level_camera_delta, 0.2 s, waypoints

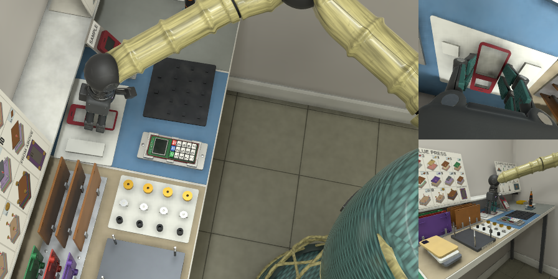R -215 1412 706, -17 98 3, -14 1 -99, 57. Base. Camera 2245, 5 91 41, 100 -5 0

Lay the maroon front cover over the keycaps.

R533481487499500500489 B500500500
